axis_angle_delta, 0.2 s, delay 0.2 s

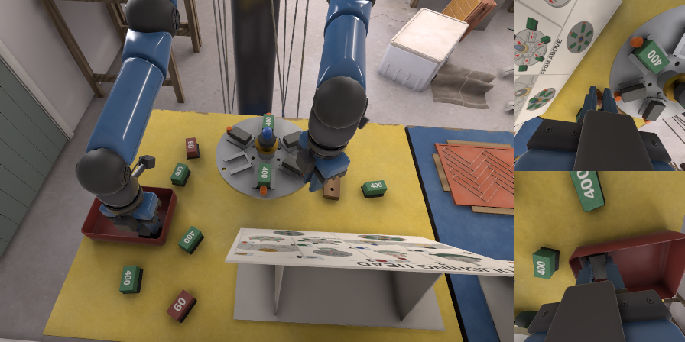R 570 -389 34, -1 0 -100, -29 -96 0, 26. L 583 -19 127, 0 0 -100, -97 -24 0, 14. Base. Camera 866 -205 645, -54 12 -84, 20 98 1

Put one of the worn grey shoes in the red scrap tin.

right position: 0.0 0.0 -0.6; rotation: -0.05 -1.00 0.02 0.5; gripper: 4.1
left position: 0.0 0.0 0.0; gripper: 0.0
base: 0.0 0.0 0.0
